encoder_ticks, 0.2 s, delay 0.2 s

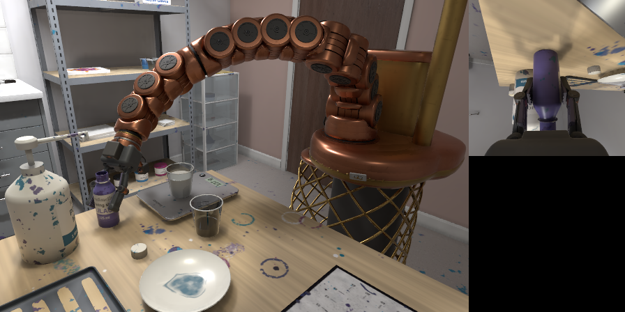R joints -11 21 28 12 27 17 -91, 786 -160 56, 61 36 -71, -50 86 0, 43. Torso joints 569. Camera 981 467 400, -63 -69 -36, -74 67 1
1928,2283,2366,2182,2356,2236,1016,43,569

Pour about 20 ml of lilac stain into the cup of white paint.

1930,2282,2365,2182,2353,2236,1018,37,569
